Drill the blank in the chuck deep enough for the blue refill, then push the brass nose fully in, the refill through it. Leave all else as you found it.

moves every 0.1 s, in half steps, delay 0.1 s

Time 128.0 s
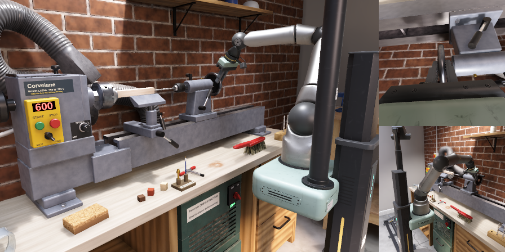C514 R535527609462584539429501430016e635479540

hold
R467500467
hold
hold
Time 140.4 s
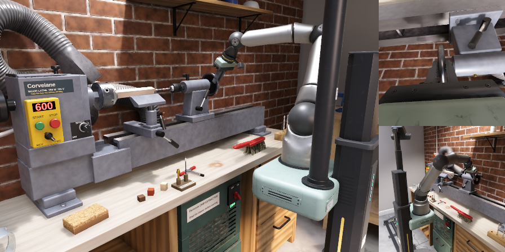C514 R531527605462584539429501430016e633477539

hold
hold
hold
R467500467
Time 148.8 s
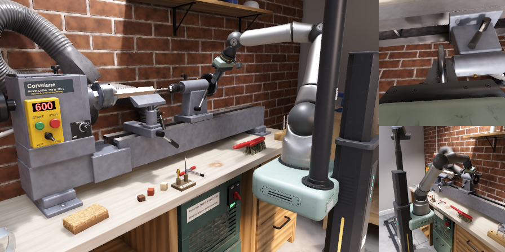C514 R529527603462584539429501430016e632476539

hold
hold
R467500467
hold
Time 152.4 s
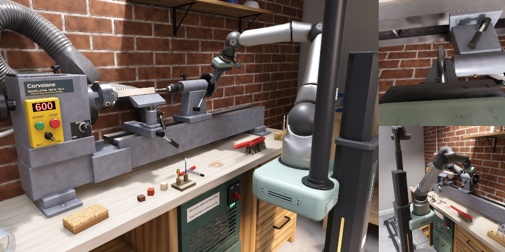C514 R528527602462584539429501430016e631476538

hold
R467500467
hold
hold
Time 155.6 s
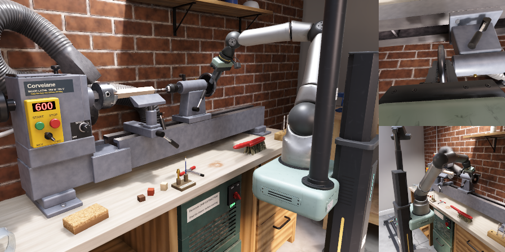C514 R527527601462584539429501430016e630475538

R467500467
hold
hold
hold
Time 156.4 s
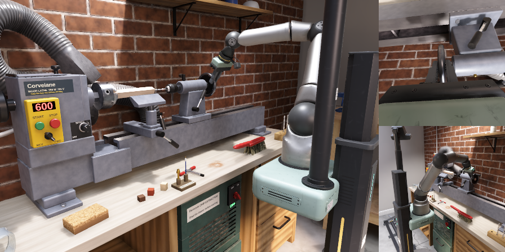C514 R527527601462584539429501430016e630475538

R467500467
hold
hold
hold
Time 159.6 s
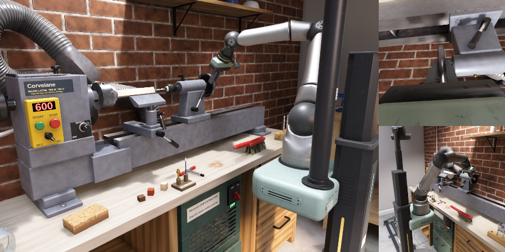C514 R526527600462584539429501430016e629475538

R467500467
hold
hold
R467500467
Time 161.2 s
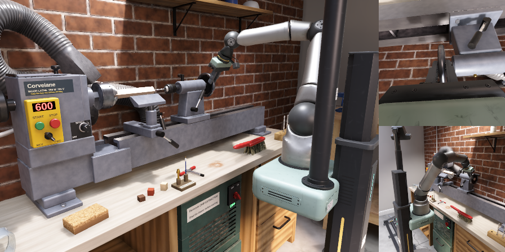C514 R525527599462584539429501430016e629474537

R467500467
hold
hold
hold
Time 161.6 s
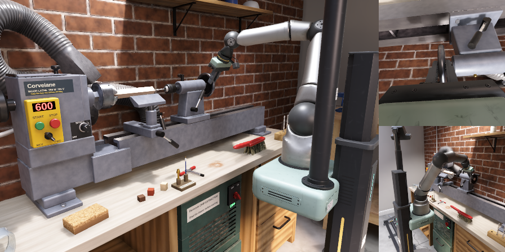C514 R525527599462584539429501430016e629474537

R467500467
hold
hold
R467500467
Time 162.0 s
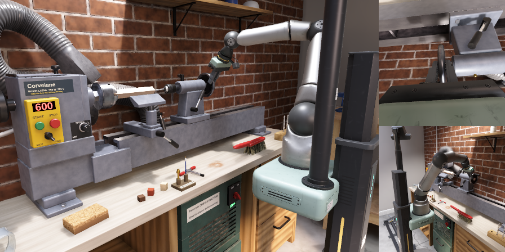C514 R525527599462584539429501430016e629474537

hold
hold
R467500467
hold
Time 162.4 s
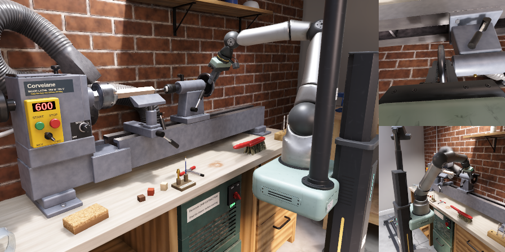C514 R525527599462584539429501430016e629474537

hold
R467500467
hold
hold
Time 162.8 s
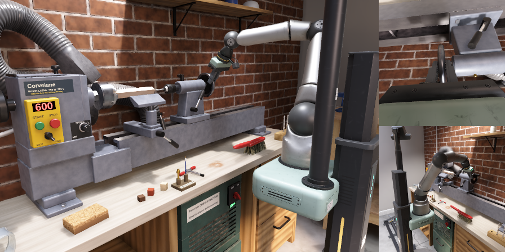C514 R525527599462584539429501430016e629474537

R467500467
hold
hold
hold
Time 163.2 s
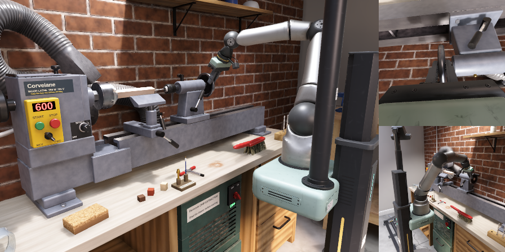C514 R525527599462584539429501430016e628474537

R467500467
hold
hold
hold
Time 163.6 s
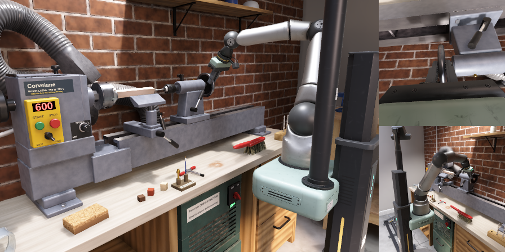C514 R525527599462584539429501430016e628474537

R467500467
hold
hold
R467500467
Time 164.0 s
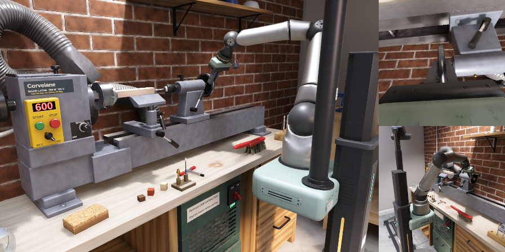C514 R525527599462584539429501430016e628474537

hold
hold
R467500467
hold
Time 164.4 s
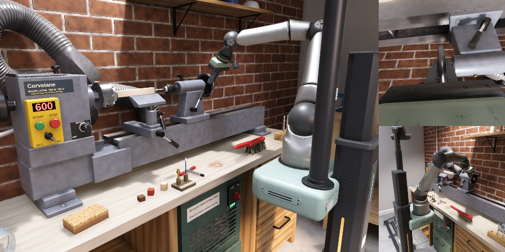C514 R525527599462584539429501430016e628474537

hold
hold
hold
hold
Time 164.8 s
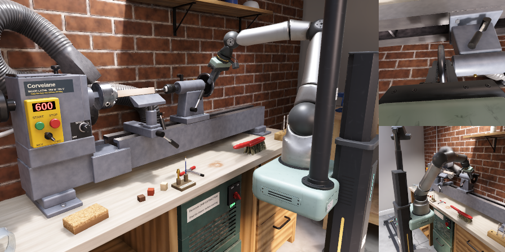C514 R525527598462584539429501430016e628474537

hold
hold
hold
hold
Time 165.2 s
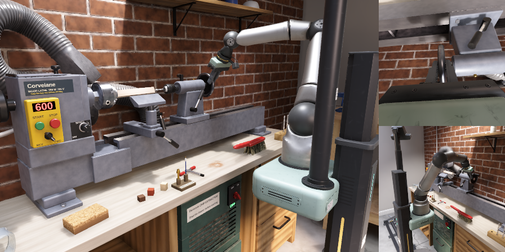C514 R524527598462584539429501430016e628474537

R488500488e504506509
R509500508e518514513
R529500528e524516511
R550500550e532524514
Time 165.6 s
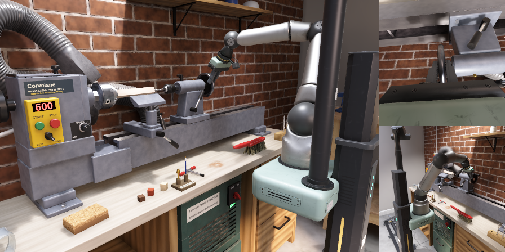C514 R524527598461584538430500429016e630475538

R567500567e540530516
R572500572e540530516
R570500570e538530515
R572500570e536532517
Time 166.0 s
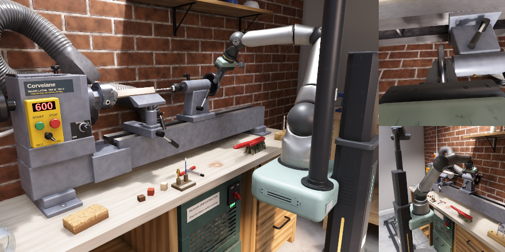C514 R534527608461584538430500428016e636480541

R583500580e537536517
R593500591e537540519
R596500595e534542523
R597500593e530542524
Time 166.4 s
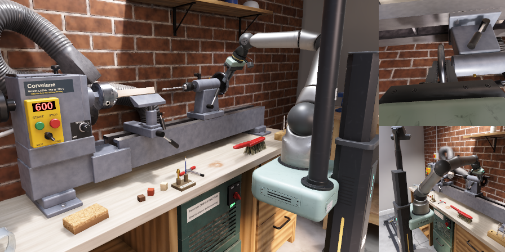C514 R548527622461584537430500428016e642487545

R597500593e524542525
R595500591e518542526
R591500588
R583500580
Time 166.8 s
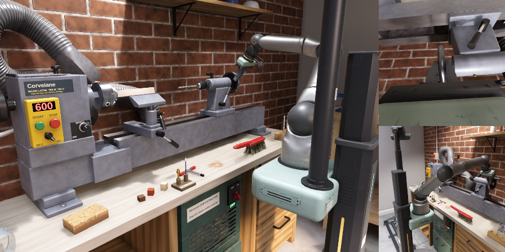C514 R565527639462584537430500428016e646495551

R569500566
R554500549
R533500529
R519500516
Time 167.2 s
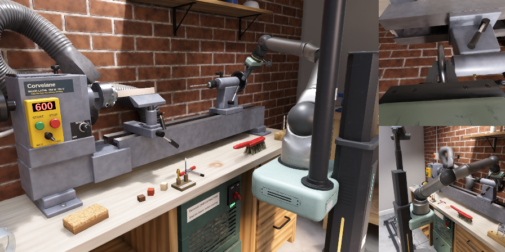C514 R577527652462584537430500428016e646500555

hold
hold
R507500503500500500520
R504496499
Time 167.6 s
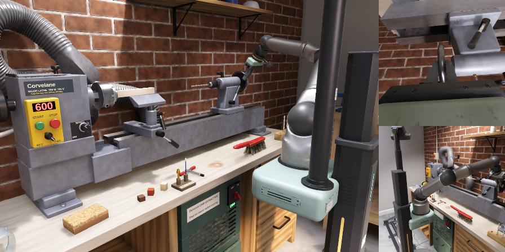C514 R578527653461584538430500429016e646501556

R513474486
R514450468
R500442443502502500500
R478448423504506501500
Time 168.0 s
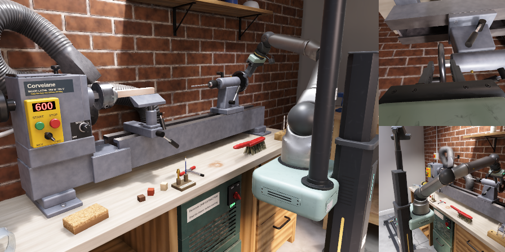C514 R580521649462584538430500429036e647498553

R450460407506508501500e516452434
R433476402508510501500e508452432
R425484401508510501500e499448431
R425484401507510503500e488446431
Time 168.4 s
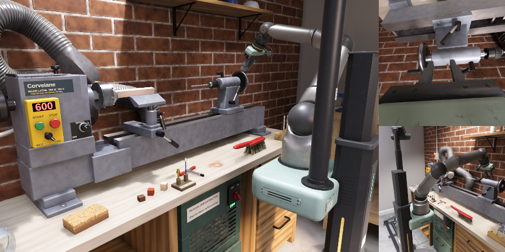C514 R571513630463582544426503433036e650487538

R425486403507508503500e481450436
R425488401506506501500e474454440
R423490400506504501500e471460446
R421494400506502501500e470464452
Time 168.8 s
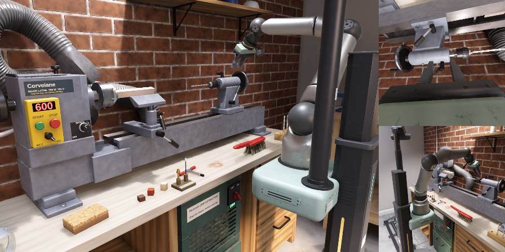C514 R555509608465579551421505439036e646475523

R421496400506498501500e469468460
R421498402504496501500e467472467
R421502402504496501500e464476473
R419502401504494501500e462478477
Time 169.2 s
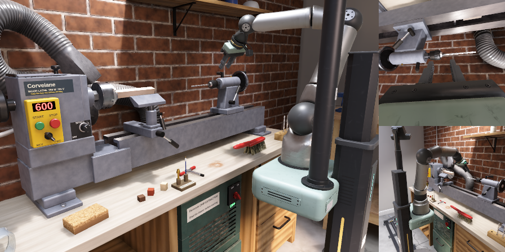C514 R537509585465576555421508439036e639468513

R419504401504492499500e457478480
R418506403504492499500e452478483
R417508401504490501500e448480482
R417508401504488501500e444480482
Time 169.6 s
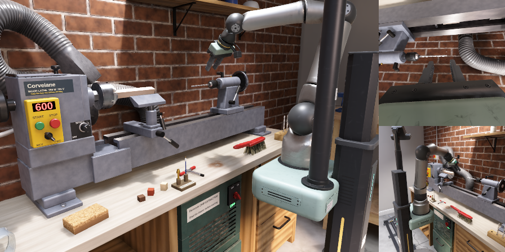C514 R520510563463574556424511436036e630463508

R418510403504488499500e439480478
R416512403504488499500e433482475
R417510401504488499500e432484471
R419510401504488499500e429486466
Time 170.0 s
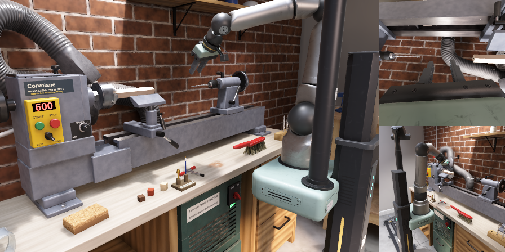C514 R502512541458572555430513430036e616458503

R417512401502488500500
R416512403502486500500
R416514403502486500500
R414516403502486502500
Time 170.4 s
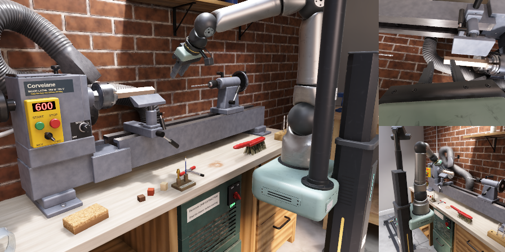C514 R484514519454571553437516424036e600456494

R414516403502484502500
R416518405500484502500
R414520405497484504500
R412522404497484504500
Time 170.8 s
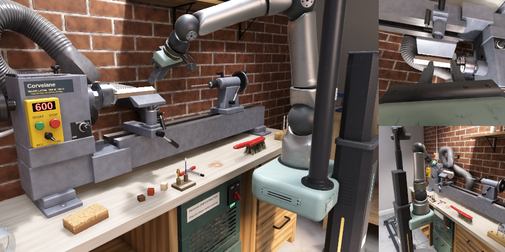C514 R465518497447570548446516418036e583458483

R412522404497484506500e433526447
R414524405495482505500e435530447
R414524405495480505500
R411526408495482507500
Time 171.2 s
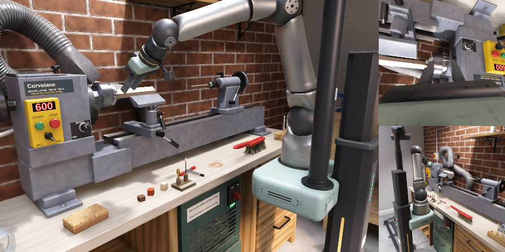C514 R446523475440570539456512411036e568463471

R412528406493482507500
R413528409493480507500
R420526418492482509500
R430524428493484507500
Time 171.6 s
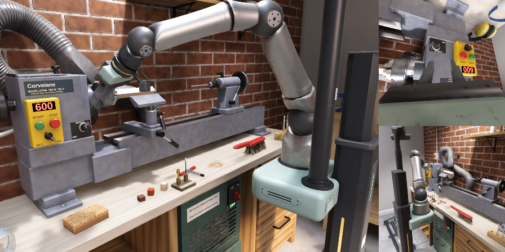C514 R427529454433569527468506405036e552473463

R445516443493486505500
R462510462495490505500
R481504482
hold
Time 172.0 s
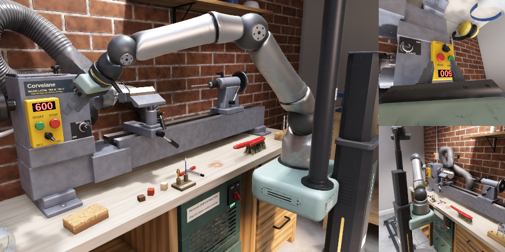C514 R415534441428567517477500403036e542481459

R500498500
hold
R500500500
hold
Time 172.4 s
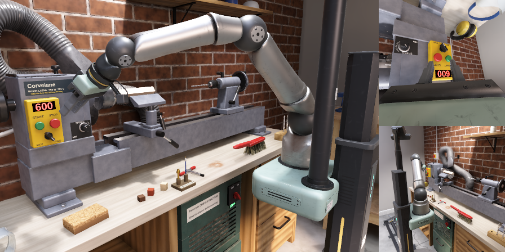C514 R414534440427567516478500402036e542482459

R500500502500500500464
R489514504
R474532507
R463544511
